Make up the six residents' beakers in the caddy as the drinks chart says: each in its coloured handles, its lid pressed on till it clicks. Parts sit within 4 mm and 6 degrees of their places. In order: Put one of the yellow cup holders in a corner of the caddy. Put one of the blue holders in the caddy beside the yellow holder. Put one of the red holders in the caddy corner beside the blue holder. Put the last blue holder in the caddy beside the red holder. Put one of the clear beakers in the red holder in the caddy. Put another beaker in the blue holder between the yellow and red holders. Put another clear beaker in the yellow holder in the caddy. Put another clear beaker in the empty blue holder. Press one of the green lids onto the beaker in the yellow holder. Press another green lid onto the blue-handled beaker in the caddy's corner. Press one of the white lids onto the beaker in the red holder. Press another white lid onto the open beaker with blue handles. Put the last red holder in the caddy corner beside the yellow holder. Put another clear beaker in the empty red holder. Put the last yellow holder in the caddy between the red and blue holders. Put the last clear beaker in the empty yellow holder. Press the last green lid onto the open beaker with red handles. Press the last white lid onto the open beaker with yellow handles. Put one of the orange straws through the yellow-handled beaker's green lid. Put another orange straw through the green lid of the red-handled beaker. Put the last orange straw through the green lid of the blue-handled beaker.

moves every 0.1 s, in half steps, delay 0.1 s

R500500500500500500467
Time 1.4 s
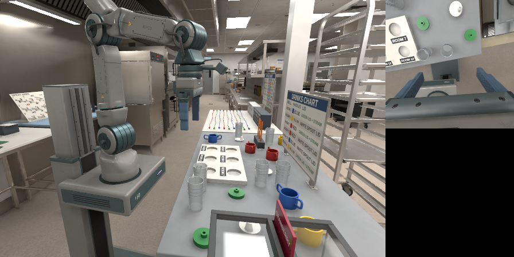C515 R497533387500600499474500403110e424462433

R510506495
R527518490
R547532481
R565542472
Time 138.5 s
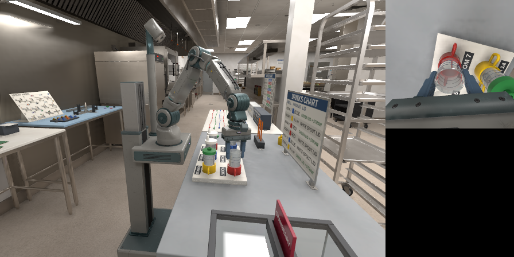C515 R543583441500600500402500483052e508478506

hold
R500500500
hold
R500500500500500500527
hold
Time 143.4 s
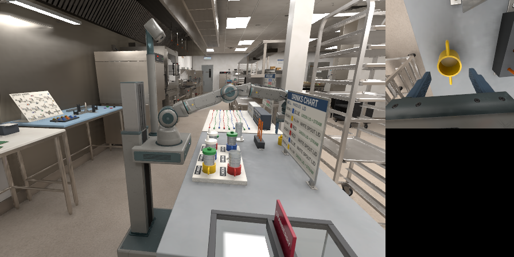C515 R641586543502599514401500517079e552525540

R499520502
R501536504
R499544502
R500542500
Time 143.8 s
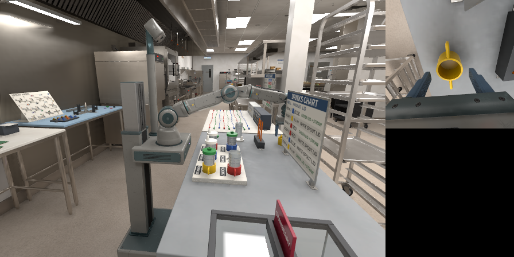C515 R641591543503599514401500517079e553526540

R500532500
R500522500
R500512500
hold
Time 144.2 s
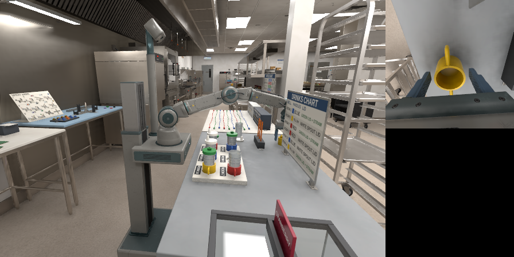C515 R641598543502599514401500517079e553528541

hold
R500500500
hold
hold
R499500497500500500475
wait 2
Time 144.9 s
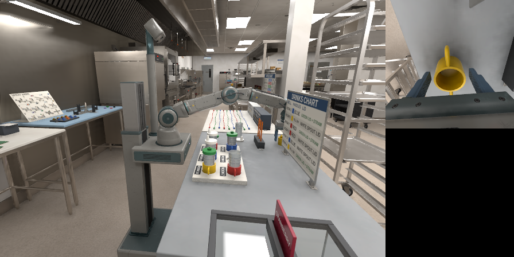C515 R641598543502599514401500517079e553528541

hold
R497488501
R494466504500500500496
R486440510
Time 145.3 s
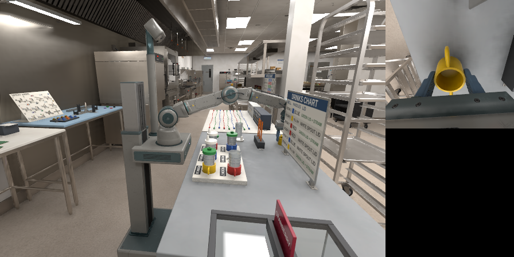C515 R641597543502599514401500517057e553527541

R474420514
R466404518
R461400520
R460400522
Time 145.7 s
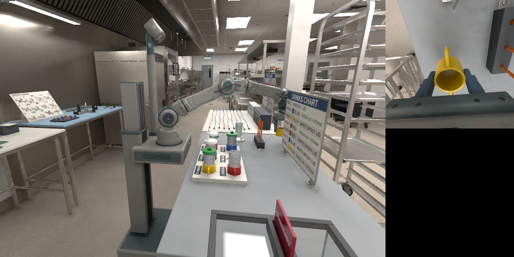C515 R635578546503599514401501517057e545510544

R460400522
R454408511
R443424488500498500500
R432448463
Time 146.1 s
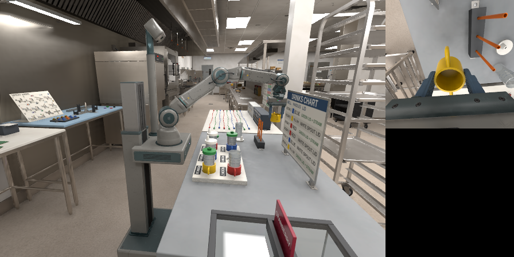C515 R625558549503599514401501517057e534495546

R426474440
R424494426e440444483
R422500421499498502500e443450482
R421498423
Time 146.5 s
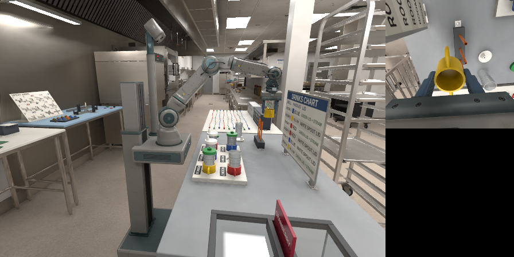C515 R611553538503599514401501516057e524484543

R423498424
R424498422
R423498424
R421498423
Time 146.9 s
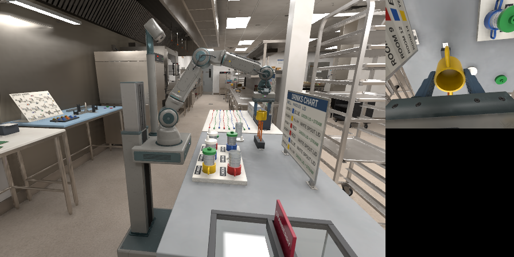C515 R594553521503599514401501515057e511475537

R424500422499498502500
R424500422
R423498424
R421500423500500500500
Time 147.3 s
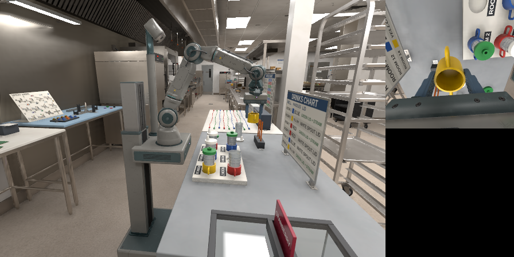C515 R577553504502599514401500514057e501470532

R424504422
R432522429500498500500
R442552441
R453578454
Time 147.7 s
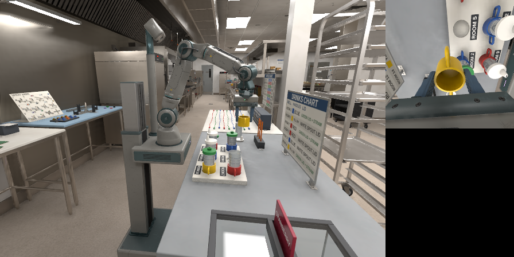C515 R559557486502599514401501514057e494467526

R460592463
R465596466
R470596470
R476586477
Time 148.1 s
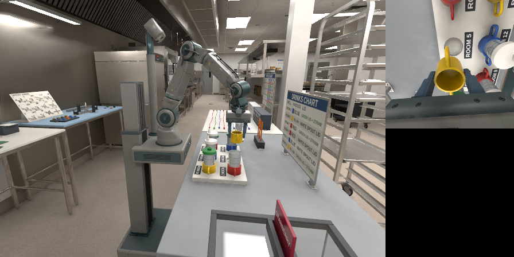C515 R552574478502599514401500513057e499470523

R486566486
R492540493
R499516497
R500504500
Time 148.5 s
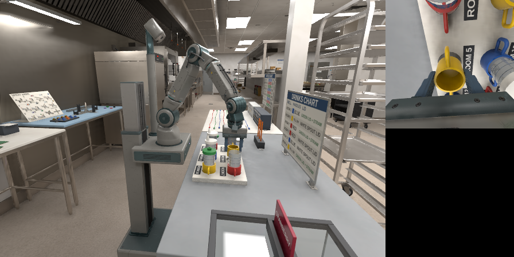C515 R549589475502599514401500513057e506474518

hold
hold
hold
R498506499
R498514499
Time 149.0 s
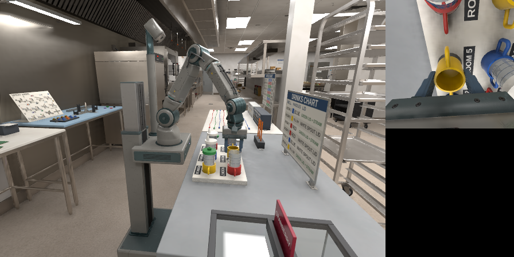C515 R548590475502599514401500513057e507474518

R500520500
R500520500
R500518500
R500516500
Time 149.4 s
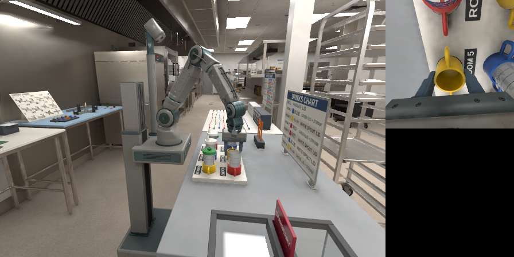C515 R548594475502599514401500514057e509476517

R500512500
R500510500
R500506500
hold
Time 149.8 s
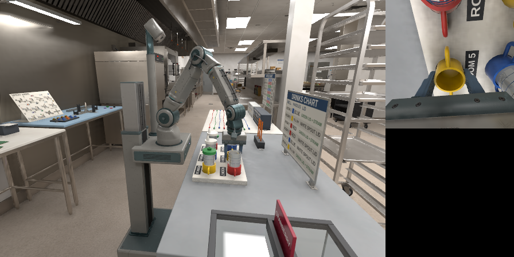C515 R548597475502599514401500513057e510476516

R500502500
hold
hold
R500500500
hold
hold
hold
R500500500500500500525
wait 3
